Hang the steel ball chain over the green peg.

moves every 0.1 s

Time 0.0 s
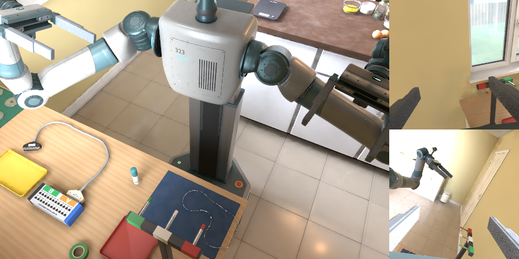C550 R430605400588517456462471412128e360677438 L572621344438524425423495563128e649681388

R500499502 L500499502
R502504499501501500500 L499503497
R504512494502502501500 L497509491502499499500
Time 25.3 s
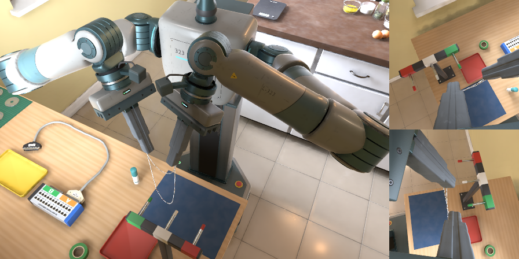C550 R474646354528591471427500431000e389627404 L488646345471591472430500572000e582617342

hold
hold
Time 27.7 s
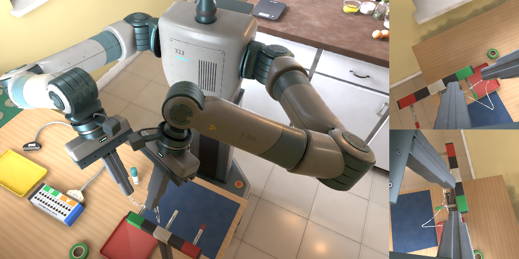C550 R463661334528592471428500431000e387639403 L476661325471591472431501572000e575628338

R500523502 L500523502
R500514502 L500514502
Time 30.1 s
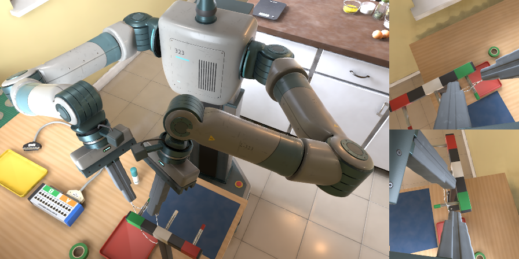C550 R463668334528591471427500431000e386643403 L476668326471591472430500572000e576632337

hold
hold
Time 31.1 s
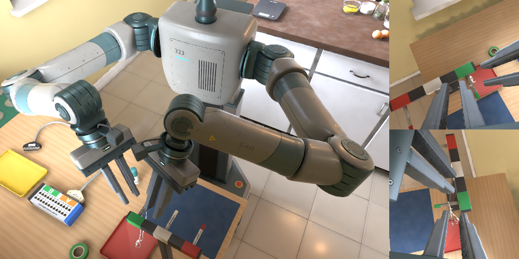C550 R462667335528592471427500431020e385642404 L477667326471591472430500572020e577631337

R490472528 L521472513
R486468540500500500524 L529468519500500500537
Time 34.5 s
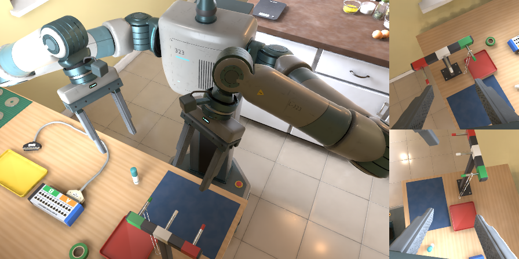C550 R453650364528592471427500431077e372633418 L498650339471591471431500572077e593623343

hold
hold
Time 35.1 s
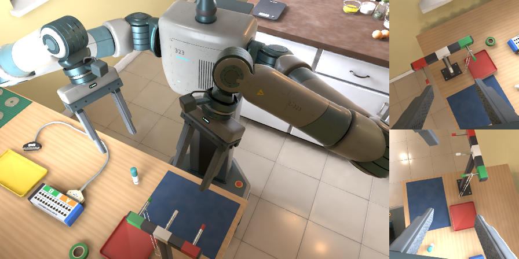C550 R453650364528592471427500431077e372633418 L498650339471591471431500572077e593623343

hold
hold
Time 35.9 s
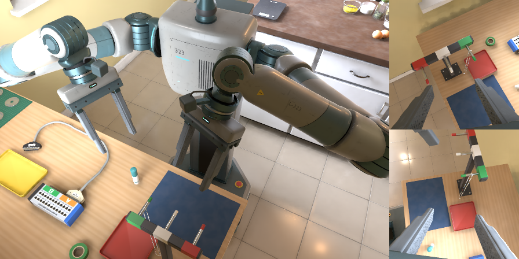C550 R453650364528592471427500431077e372633418 L498650339471591471431500572077e593623343

hold
hold
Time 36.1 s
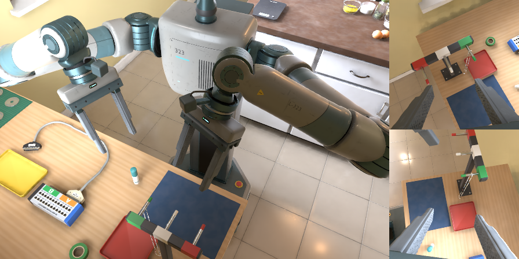C550 R453650364528592471427500431077e372633418 L498650339471591471431500572077e593623343

hold
hold
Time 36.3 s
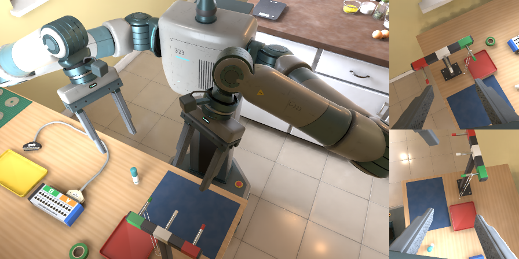C550 R453650364528592471427500431077e372633418 L498650339471591471431500572077e593623343

done
